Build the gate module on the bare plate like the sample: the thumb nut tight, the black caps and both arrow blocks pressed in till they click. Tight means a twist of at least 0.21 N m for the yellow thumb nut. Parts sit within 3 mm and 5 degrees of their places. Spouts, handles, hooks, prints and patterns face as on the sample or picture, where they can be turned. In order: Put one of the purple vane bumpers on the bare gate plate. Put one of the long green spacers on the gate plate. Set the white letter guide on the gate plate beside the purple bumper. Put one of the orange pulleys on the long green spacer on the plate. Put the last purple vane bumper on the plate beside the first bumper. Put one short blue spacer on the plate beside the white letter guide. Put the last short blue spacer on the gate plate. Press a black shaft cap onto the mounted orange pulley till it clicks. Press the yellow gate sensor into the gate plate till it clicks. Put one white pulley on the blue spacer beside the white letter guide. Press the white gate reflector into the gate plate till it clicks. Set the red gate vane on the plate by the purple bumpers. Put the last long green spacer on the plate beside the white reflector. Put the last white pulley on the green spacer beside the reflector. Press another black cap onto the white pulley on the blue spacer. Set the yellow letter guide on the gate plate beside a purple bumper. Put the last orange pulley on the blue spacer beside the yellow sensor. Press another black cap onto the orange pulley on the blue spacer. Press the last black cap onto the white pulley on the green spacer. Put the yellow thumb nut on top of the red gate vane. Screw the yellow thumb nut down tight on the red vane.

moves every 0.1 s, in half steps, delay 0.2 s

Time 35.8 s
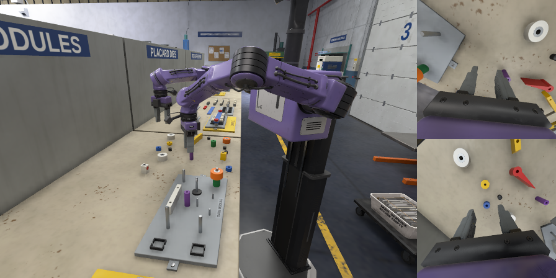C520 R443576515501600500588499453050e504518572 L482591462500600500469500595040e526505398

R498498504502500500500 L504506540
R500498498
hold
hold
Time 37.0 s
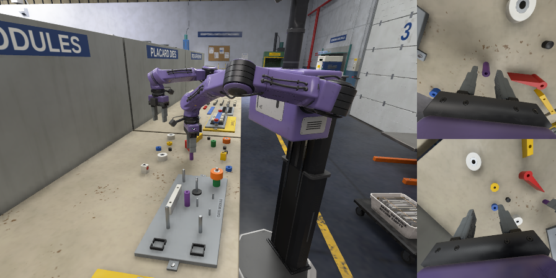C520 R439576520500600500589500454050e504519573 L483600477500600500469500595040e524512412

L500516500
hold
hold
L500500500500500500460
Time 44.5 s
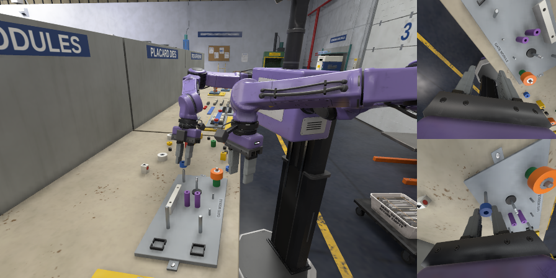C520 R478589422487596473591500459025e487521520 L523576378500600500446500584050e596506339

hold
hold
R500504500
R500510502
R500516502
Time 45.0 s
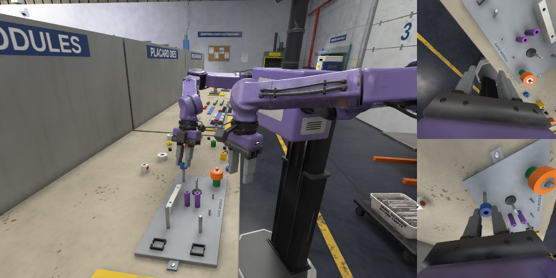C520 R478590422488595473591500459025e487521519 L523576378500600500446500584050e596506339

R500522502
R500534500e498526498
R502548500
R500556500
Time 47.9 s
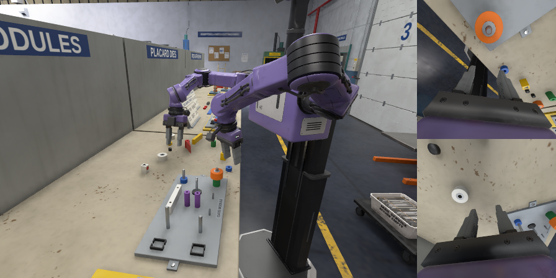C520 R463588471494598480596500471041e494522558 L525590435520597512446501584050e550500358

R465520628508490498500 L503518568
R471522602506492498500 L502510540
R481526570e524516528
R490524538
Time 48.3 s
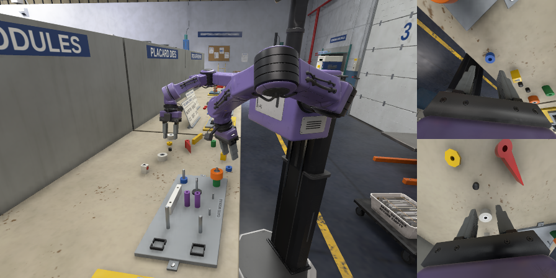C520 R455591496496599484597500477041e503523572 L526594451525596515446501584050e537505370

R494514516
hold
R500500500 L500500500
hold
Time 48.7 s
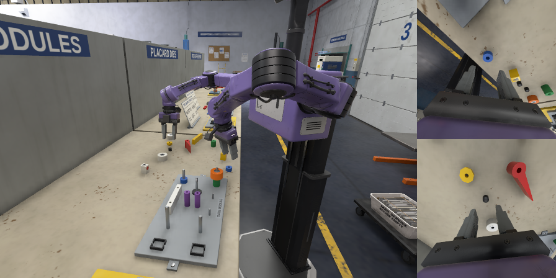C520 R453594503497599485598500479041e506525576 L526594453525596516446500584050e536506372

hold
L500520500
L500540500
L500562500
L500570500
L500560500
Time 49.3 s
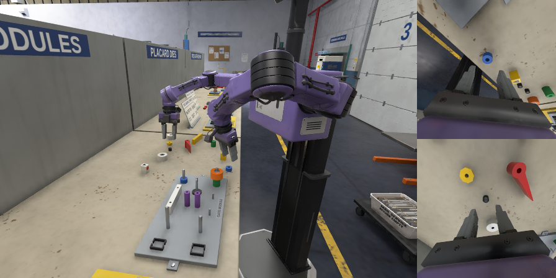C520 R453594503497599485598500479041e506525576 L526597453525596516446500584050e535508372

L502540498
L500518498
hold
hold
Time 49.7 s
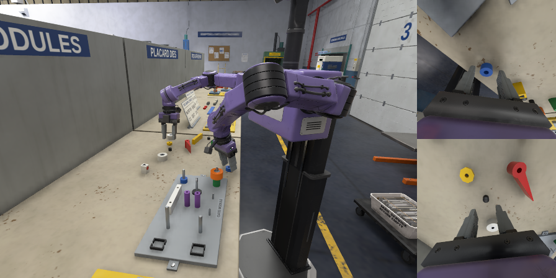C520 R453595503497599485598500479041e506525576 L526608453525596516446500584050e532514374

L500500500500500500460
L500500500500500500460
L500500500502500500460
L500500500502500500490
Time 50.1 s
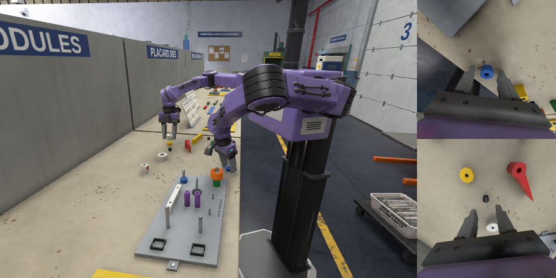C520 R453594503497599485598500479041e506525576 L526609452525596516446500584044e532514374

L500500500500500500490
L500500500500500500490
hold
hold
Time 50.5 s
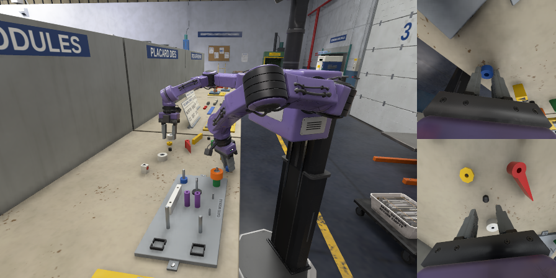C520 R453594503497599485598500479041e506525576 L526609452525596516446500584026e532514374

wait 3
L500482500
L500460498
L496428484
L490406466
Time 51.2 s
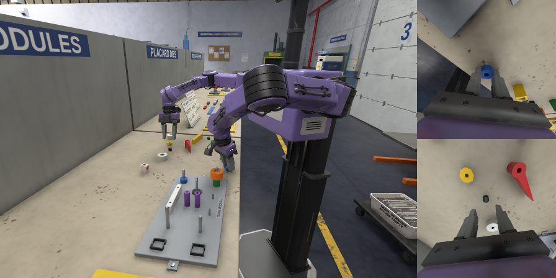C520 R453595503497599485598500479041e506525576 L526608452525596516446500584026e532514374

L479402434500498500500
L469416402
L459442378498498498500
L453464366498498498500
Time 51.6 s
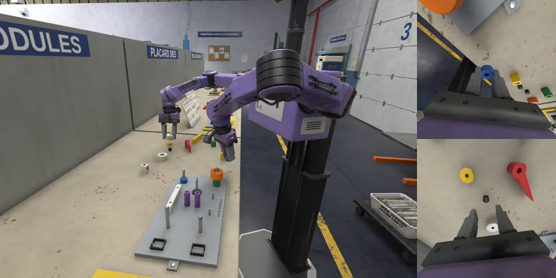C520 R453595503497599485598500479041e506525576 L524593447524596517446499584026e539506367

L451482360
L451492358498498500500
L451498358498498500500
L451502358498498500500
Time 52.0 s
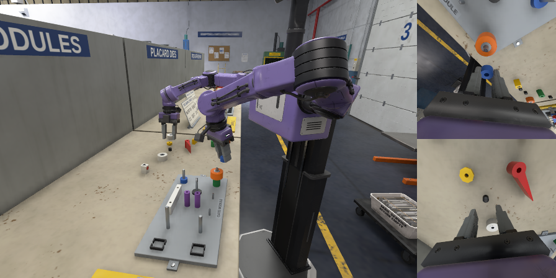C520 R453594503497599485598500479041e506525576 L516584423524596517444499583026e554502354

L451502356498498500500
L451504356498498500500
L449506356498498500500
L451510360498498500500
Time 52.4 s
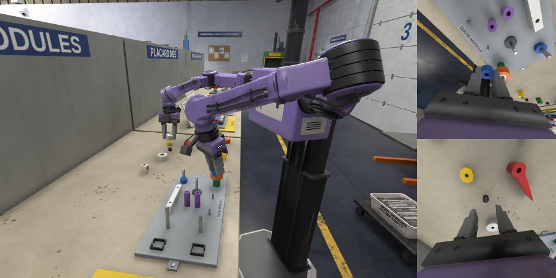C520 R453594503497599485598500479041e506525576 L508584397524596518443499582026e563503347

L457516374
L465522394
L477528430
L486530462498500500500
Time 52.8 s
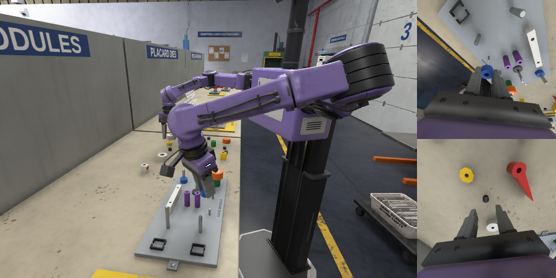C520 R453594503497599485598500479041e506525576 L500585371524595518442499581026e564505346

L496522486
hold
hold
hold
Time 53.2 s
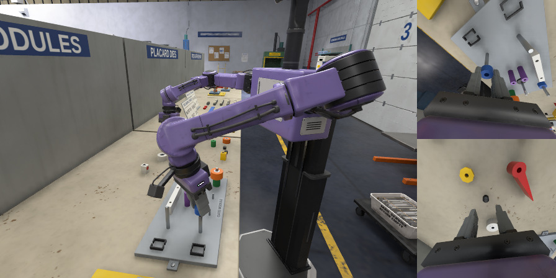C520 R453595503497599485598500479041e506525576 L497590362524596517442500581026e562508347

hold
R500520500 L500506500
R502540500 L502514498
R502562500 L502520500
R500568500 L500524500
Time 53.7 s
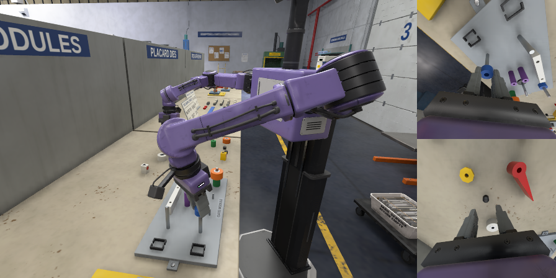C520 R453595503497599485598500479041e506526576 L497591362524596517442500581026e562508347

R500558502 L500534500
R500540502500500502460 L500546500
R500518500 L500556500
L500554500
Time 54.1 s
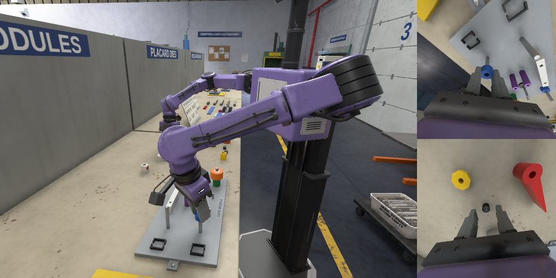C520 R453607503497599485598499479041e504529574 L497595362524596517442500581026e561510347

R502506500 L498542500
L498526500
hold
hold
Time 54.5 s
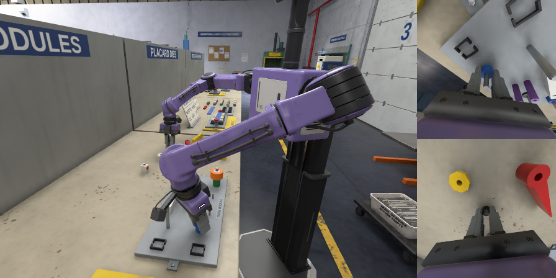C520 R453609503496599485598501479016e504529574 L497605361524596517442500581026e558514347

L500502500
hold
hold
L500502500500500500515
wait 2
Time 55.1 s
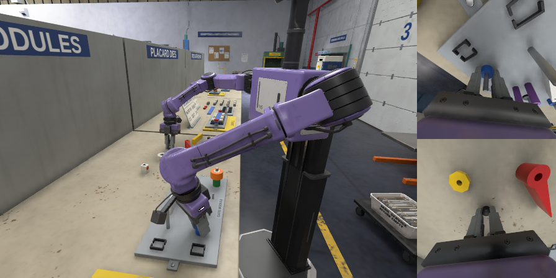C520 R453609503496599485598501479016e504529574 L497606361524596517442500581026e558515347

L498500500
R502498500500500498500 L498492500
R502482500 L498476500
R504452496 L500450500
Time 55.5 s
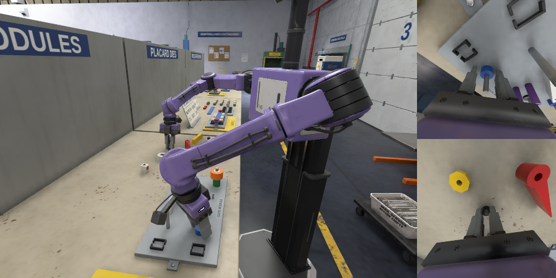C520 R453609503496599485598501479016e504529574 L497606361524596517442500581041e558515347

R508416486e506480508 L502424500
R522398466 L500412500498494502500
R538398440500498500500 L498416498496482506500
R553416414 L492428496490464512507
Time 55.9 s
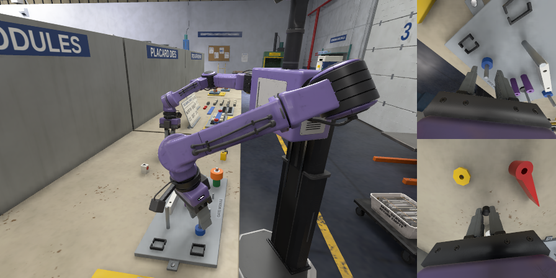C520 R454598501497599485598500479016e505527575 L497596361523596517442500581041e560511346

R565440397e466470456 L486440494484450518500
R571462385502498498500e458478444 L480446490478440520500e540472490
R575480383500496500500e455484432 L474450488474436520500
R575490381e453482418 L468458488476444516500
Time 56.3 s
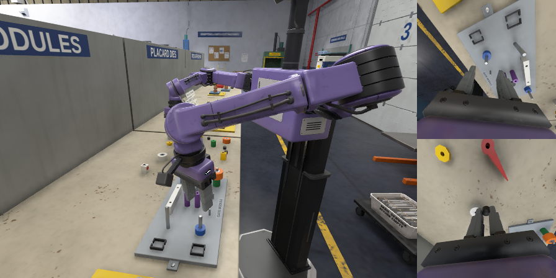C520 R465584485497599486598500479016e502521571 L495583361511598514424500565048e568506345

R575500381e457484414 L464474488482460510500
R575500379498498500500e459484402 L470486488490476504500
R575502379e465484394 L482494492
R575500379e471484386
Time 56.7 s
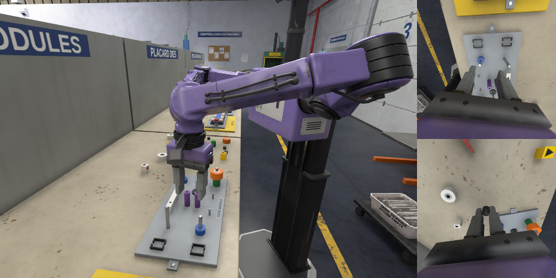C520 R477582466497599486598501481016e494517556 L490576359500600502408500539048e570501345

R577500379498498500500e479488378
R577500379498496500500e487494376
R575504381e497498374
R569506389e507500378
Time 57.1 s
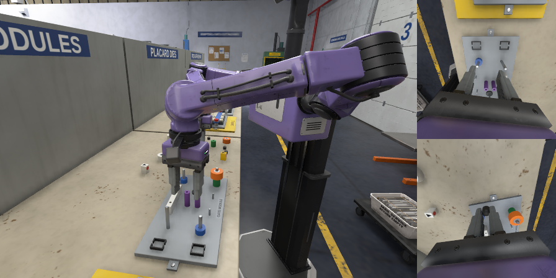C520 R494582441497599486598501482016e488514535 L488576357500600500406500534048e569500346

R561508400e513502396
R545512426e513508424
R526518456
R510516480
